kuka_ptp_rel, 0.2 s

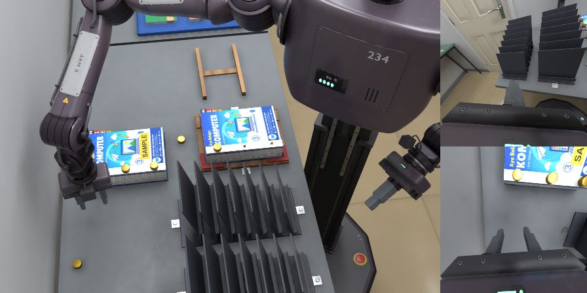R joints 63 76 -92 86 -60 -4 55, 399 -481 109, 0 0 -100, -68 73 0, 42. L joints -52 65 -63 133 54 8 162, 155 125 187, 75 -43 -51, -64 -69 -35, 0. Torso joints 877. Base. Camera 846 79 1252, -52 -25 -82, -44 90 0

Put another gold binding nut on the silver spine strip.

R: PTP_REL {A1 -0.03, A2 0.01, A3 -0.02, A4 -0.09, A5 0.06, A6 0.08, A7 -0.09}
L: PTP_REL {A1 0.00, A2 -0.11, A3 -0.04, A4 0.02, A5 -0.01, A6 -0.03, A7 -0.15}
SET_base({forward 14.0, left 15.6, turn_left 4.62})
